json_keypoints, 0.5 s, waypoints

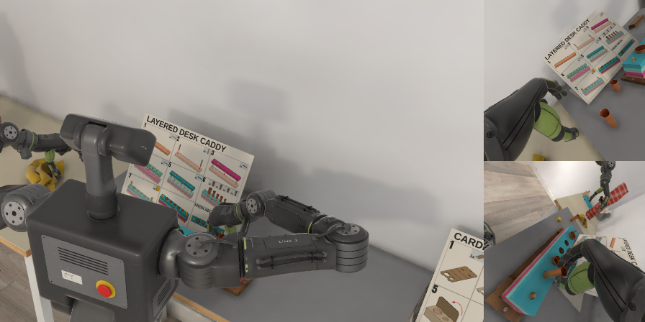R 368 -135 140, 24 8 -97, -1 100 8, 15, tips 16 30 124, 24 60 126, 6 60 125, -11 43 56, -22 42 51. L 443 403 182, 26 -24 -94, -77 54 -35, 70, tips 15 -5 124, 24 -89 125, 6 -90 125, -10 -40 66, -21 -39 59. Base. Camera -853 -616 1300, 78 28 -57, 36 -93 4
{"right": {"points": [338.7, -145.0, 255.6, 368.2, -152.6, 138.2, 367.9, -117.9, 141.0], "thumb": [16.1, 29.9, 124.4], "index": [24.2, 59.5, 125.6], "middle": [6.4, 60.1, 125.2], "ring": [-10.5, 42.6, 55.9], "little": [-22.0, 41.7, 50.8]}, "left": {"points": [411.4, 431.7, 294.4, 408.3, 427.1, 166.4, 476.9, 378.8, 197.8], "thumb": [15.0, -4.6, 124.4], "index": [23.9, -88.8, 125.3], "middle": [5.8, -89.6, 125.3], "ring": [-9.7, -40.1, 66.3], "little": [-21.2, -39.5, 59.2]}, "base": [0.0, 0.0, 0.000]}

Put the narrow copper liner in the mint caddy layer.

{"right": {"points": [339.1, -145.5, 241.5, 367.7, -145.3, 124.5, 367.5, -125.1, 126.2], "thumb": [17.3, 42.0, 121.3], "index": [22.8, 52.9, 123.5], "middle": [6.2, 55.0, 123.3], "ring": [-10.8, 42.8, 55.7], "little": [-21.6, 41.7, 50.7]}, "left": {"points": [411.3, 431.6, 294.5, 408.0, 427.2, 166.4, 477.0, 378.6, 198.0], "thumb": [15.1, -3.9, 124.4], "index": [23.7, -88.4, 125.3], "middle": [5.8, -89.7, 125.3], "ring": [-9.8, -40.8, 66.0], "little": [-20.9, -39.5, 59.3]}, "base": [-0.2, -0.1, 0.000]}
